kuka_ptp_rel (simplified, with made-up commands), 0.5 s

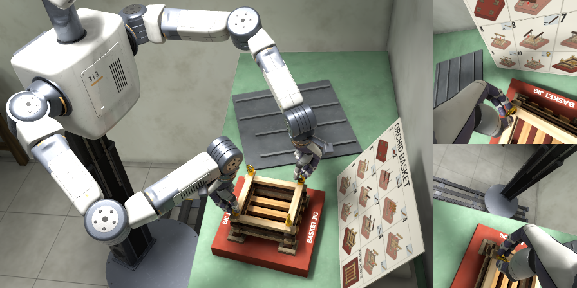R joints 61 21 -72 90 -107 96 69, 515 -52 175, 47 2 -88, -88 10 -46, 9, tips 16 35 124, 23 55 124, 7 62 126, -10 43 56, -22 42 51. L joints 91 18 -118 61 -83 73 -71, 638 137 175, -24 -40 -88, -33 -83 46, 7, tips 15 -35 124, 24 -60 125, 6 -54 123, -10 -43 56, -22 -42 50. Torso joints 841. Base. Camera 968 -679 1198, -43 57 -70, 86 49 -12

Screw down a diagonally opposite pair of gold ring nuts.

R: PTP_REL {A1 -2.89, A2 -0.90, A3 3.70, A4 0.38, A5 -4.90, A6 -2.84, A7 32.52}
R: GRIP(0.0)
R: SET_thumb({thumb_x -0.9, thumb_y -0.3, thumb_z 0.0})
R: SET_middle({middle_x -0.6, middle_y 0.1, middle_z 0.0})
L: PTP_REL {A1 -1.01, A2 -0.08, A3 1.77, A4 -1.28, A5 -3.44, A6 -4.43, A7 -33.43}
L: GRIP(0.0)
L: SET_thumb({thumb_x 0.0, thumb_y -3.2, thumb_z -1.1})
L: SET_index({index_x -0.9, index_y 2.5, index_z -0.3})
L: SET_middle({middle_x 0.1, middle_y 1.8, middle_z -0.6})
